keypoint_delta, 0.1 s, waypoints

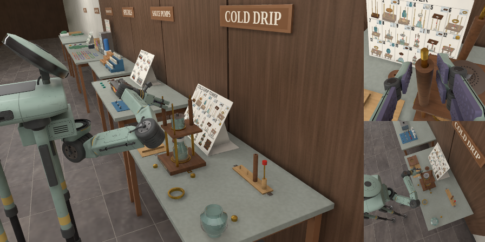R -136 516 1531, 68 50 53, 62 -1 -79, 36. Base. Camera 854, -3 38 93, 100 7 0

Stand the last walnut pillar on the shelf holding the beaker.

R483489487501499499501499499 B500500500
